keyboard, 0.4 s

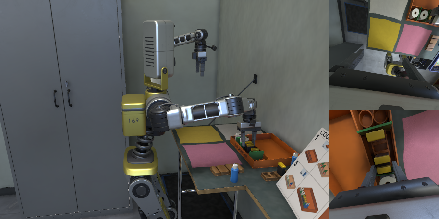R 429 618 1302, 2 99 -10, -99 0 -14, 46. L 198 286 1556, 0 100 0, 9 0 -100, 110. Base. Camera 674, 0 31 95, 100 1 0

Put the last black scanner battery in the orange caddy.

R> r21
